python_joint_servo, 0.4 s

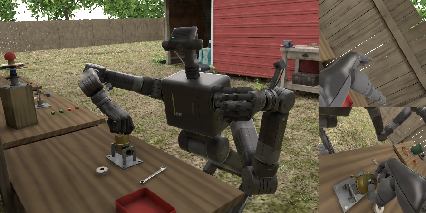R joints 121 31 -101 92 140 -71 -61, 446 -40 968, 0 -1 -100, -42 91 -1, 8, tips 18 31 106, 18 63 108, 7 44 74, -10 41 64, -22 40 58. L joints 46 34 42 125 64 -83 89, 450 396 1195, 65 -75 16, -76 -65 1, 96, tips 15 12 123, 21 -106 124, 4 -106 125, -13 -107 122, -28 -104 102. Torso joints 184. Base. Camera 1068 800 1378, -68 -68 -28, -70 71 -4
right.servo_j([2.105, 0.544, -1.755, 1.598, 2.437, -1.241, -1.066])
right.gripper.move(0.008)
right.move_thumb(0.018, 0.031, 0.106)
right.move_index(0.018, 0.063, 0.108)
right.move_middle(0.007, 0.044, 0.074)
right.move_ring(-0.010, 0.041, 0.064)
right.move_little(-0.022, 0.040, 0.058)
left.servo_j([0.805, 0.597, 0.725, 2.190, 1.118, -1.453, 1.552])
left.gripper.move(0.096)
left.move_thumb(0.015, 0.012, 0.123)
left.move_index(0.021, -0.106, 0.124)
left.move_middle(0.004, -0.106, 0.125)
left.move_ring(-0.013, -0.107, 0.122)
left.move_little(-0.028, -0.104, 0.102)
torso.move(0.184)
base.move(0.000, 0.000, 0.000)

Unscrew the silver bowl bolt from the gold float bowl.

right.servo_j([2.467, 0.620, -2.113, 1.964, 2.128, -0.676, -0.057])
right.move_thumb(0.018, 0.030, 0.106)
right.move_index(0.017, 0.063, 0.108)
right.move_ring(-0.010, 0.041, 0.065)
right.move_little(-0.021, 0.039, 0.059)
left.servo_j([0.804, 0.596, 0.725, 2.188, 1.117, -1.452, 1.551])
